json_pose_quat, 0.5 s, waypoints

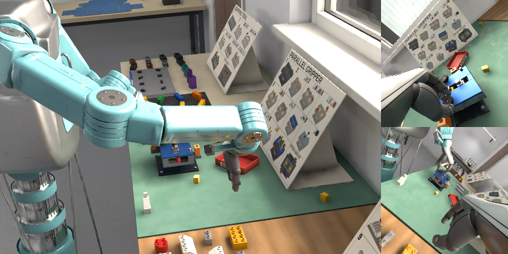R 524 -320 133, 0 0 -100, 2 100 0, 18, tips 15 24 124, 15 70 126, 6 43 74. L 384 31 90, 5 2 -100, -97 -23 -5, 18, tips 15 -31 124, 24 -64 125, 6 -65 125. Base. Camera 305 -1354 773, 11 90 -42, 99 -15 -6
{"right": {"position": [0.524, -0.320, 0.133], "rotation": [0.002, -0.009, -1.000, 0.000], "gripper": 0.018, "thumb": [0.015, 0.024, 0.124], "index": [0.015, 0.070, 0.126], "middle": [0.006, 0.043, 0.074]}, "left": {"position": [0.384, 0.031, 0.090], "rotation": [0.023, -0.785, 0.619, -0.014], "gripper": 0.018, "thumb": [0.015, -0.031, 0.124], "index": [0.024, -0.064, 0.125], "middle": [0.006, -0.065, 0.125]}, "base": [0.000, 0.000, 0.000]}

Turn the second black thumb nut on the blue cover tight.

{"right": {"position": [0.523, -0.319, 0.133], "thumb": [0.015, 0.023, 0.124], "middle": [0.006, 0.044, 0.074]}, "left": {"position": [0.384, 0.033, 0.090], "rotation": [0.014, -0.452, 0.892, -0.025], "gripper": 0.003, "thumb": [0.016, -0.048, 0.118], "index": [0.023, -0.056, 0.123], "middle": [0.005, -0.056, 0.122]}}
